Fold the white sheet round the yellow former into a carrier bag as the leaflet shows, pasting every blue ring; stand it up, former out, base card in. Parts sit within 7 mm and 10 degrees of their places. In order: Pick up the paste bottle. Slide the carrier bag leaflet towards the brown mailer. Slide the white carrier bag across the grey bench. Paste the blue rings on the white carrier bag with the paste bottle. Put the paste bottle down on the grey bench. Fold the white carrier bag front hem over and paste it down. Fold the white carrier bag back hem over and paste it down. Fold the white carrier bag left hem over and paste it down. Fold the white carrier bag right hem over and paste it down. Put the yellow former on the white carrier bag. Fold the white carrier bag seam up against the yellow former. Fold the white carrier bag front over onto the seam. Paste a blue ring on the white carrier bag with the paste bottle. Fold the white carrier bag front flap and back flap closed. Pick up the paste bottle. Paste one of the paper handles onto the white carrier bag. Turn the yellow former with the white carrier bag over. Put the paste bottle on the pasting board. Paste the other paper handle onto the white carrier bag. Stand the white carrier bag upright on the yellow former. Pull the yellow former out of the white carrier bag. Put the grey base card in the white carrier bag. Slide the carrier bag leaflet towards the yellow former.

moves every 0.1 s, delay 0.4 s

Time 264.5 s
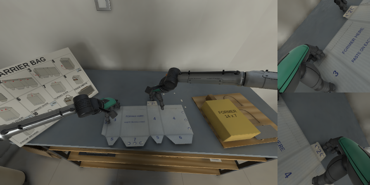C544 R527617350516597484458521588084t515497624i521596625m504596625r487597621l473596607e593535289 L466621333503600502465503406080t515501625i522406625m504406625r488405621l473404607e385563262 E500534

hold
hold
Ri499501500
R500502502
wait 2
R500502500
R500501498i500501500
R500501497 Lt500494501
R500501498
R500500499
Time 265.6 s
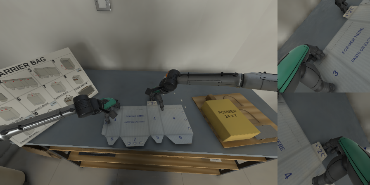C544 R527618351516598485457521588084t515497624i521596625m504596625r487597621l473596607e593536289 L466621333503600502465503406081t515501624i522406625m504405625r488405621l473404607e385563262 E500534

Ri501498501 Lm501498501
R499499500i501497501 Lt501494501
R499498500i501496501
R500498500
R500498499i501496500
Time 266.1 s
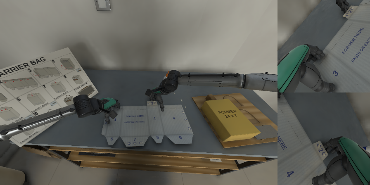C544 R527618349516598485458521588086t515497624i521599625m504596625r487597621l473596607e594536289 L466621333503600502465503406081t515501624i522406625m504406625r488405621l473404607e385563262 E500534

R500498498
R500499498i500497500
R500500498
R500500497 Lt500494501
R500499496i500499501
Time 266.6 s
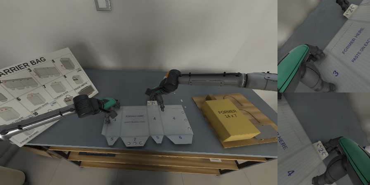C544 R526617348516598485458521588084t515497624i521596625m504596625r487597621l473596607e595535288 L466621333503600502465503406081t515501624i522406625m504406625r488405621l473404607e385563262 E500534

R500499496 Lm500497501
hold
hold
hold
Ri500500499
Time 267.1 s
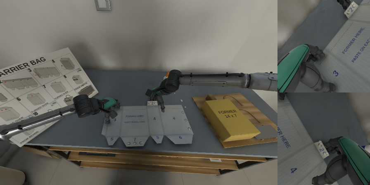C544 R527616346516598485458521588084t515497624i521595626m504596625r487597621l473596607e596535288 L466621333503600502465503406080t515501624i522406625m504406625r488405621l473404607e385563262 E500534

R500500500
R500498498
R500497495i500501500
R500498494
R500499493
R500500491
